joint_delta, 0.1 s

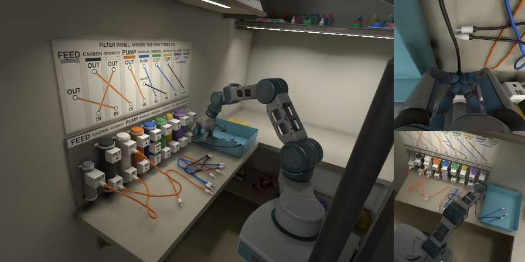R joints 58 -51 36 83 -11 42 -60, 687 -154 936, 35 11 -93, 43 87 26, 6, tips 0 -15 155, 14 0 155, 0 10 153, -8 0 152. Torso joints 579. Base. Camera -102 664 1472, 64 -65 -40, -68 -72 8

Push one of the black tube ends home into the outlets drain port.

R498501502498500501501494t500512493i480500487m500484490r515500490 B500500500
